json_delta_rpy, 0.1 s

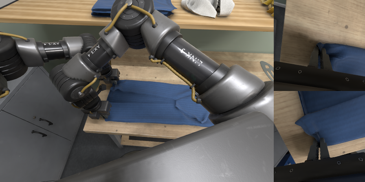R 376 65 169, 1 -12 -99, -38 -92 11, 6. L 573 -19 170, 21 -19 -96, -38 -92 10, 8. Base. Head -17 54. Camera 119 -21 687, 56 -17 -81, -30 -95 0

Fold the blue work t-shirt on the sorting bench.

{"right": {"position": {"x": -0.5, "y": -0.7, "z": 0.4}}, "left": {"position": {"x": 0.0, "y": -1.0, "z": 0.0}}}
